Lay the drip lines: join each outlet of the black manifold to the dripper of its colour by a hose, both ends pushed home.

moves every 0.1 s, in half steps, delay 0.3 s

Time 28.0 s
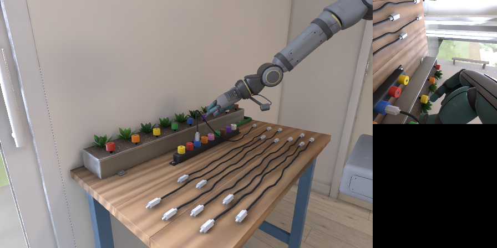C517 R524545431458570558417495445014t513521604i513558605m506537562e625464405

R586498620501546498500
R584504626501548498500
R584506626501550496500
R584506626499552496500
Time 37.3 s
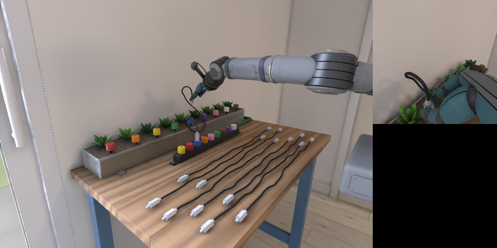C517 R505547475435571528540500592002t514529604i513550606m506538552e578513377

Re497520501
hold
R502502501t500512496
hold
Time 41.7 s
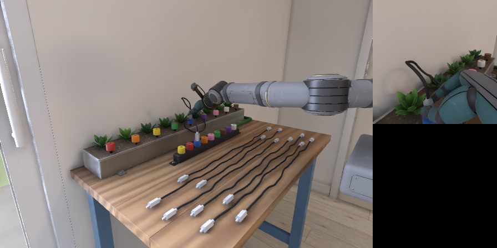C517 R505559476432566532540497592001t516531603i514550606m506538552e577523376

R501500503t500509497i501490497
Rt500499500i500501500
hold
Rt500498500i500501500
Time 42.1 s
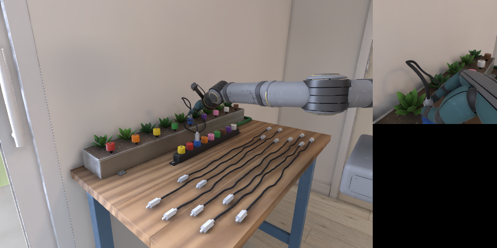C517 R505559476432567532540497592002t515530603i513551606m506538552e577522376

Rt500498500i500501500
Rt500495500i500504499m500500501
Rt499495500m500497503
Rt498496501i499503499m500498506
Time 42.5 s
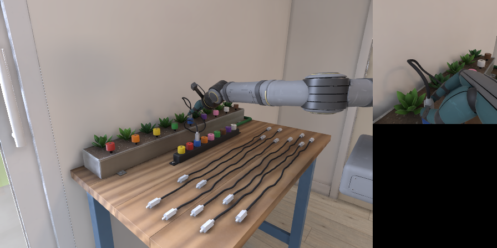C517 R505559476433567531540497592005t515528604i513553606m506538552e577522376

Ri499501500m500499507
R501498503i499499500m499501506
R501492503501500498500t499500500i500499500
R501484503503500499500m500500502
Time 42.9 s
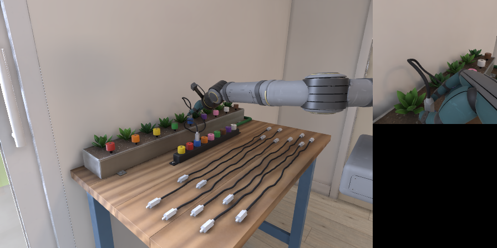C517 R505559476433567531540497592011t514523604i513557605m506536558e577522377

R501476503m500500502
R501474503503500499500
R501480503
hold
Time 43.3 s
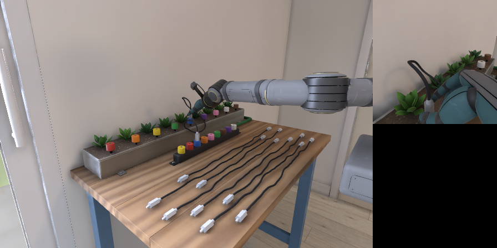C517 R505558476433567532540496592011t513523604i513556605m505536561e577521377

hold
hold
hold
R504500501
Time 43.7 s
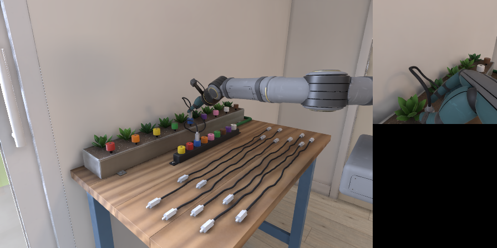C517 R505555477433567532540496592011t513523604i513556605m505537562e577520377

R505500504t500502500i500497500
Rt499505500i500495500
R503500503
Rt499504500i500495500
Rt500504500i500495500
Rt500504500i500495500
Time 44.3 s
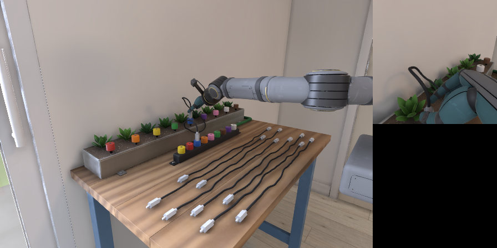C517 R505555477433567532540496592008t513525604i513554605m505537562e577520376

Rt500505500i501494500
Rt500502499i500497499
Rt501508497i502491496m500500498
Rt501513495i502486494m500500497
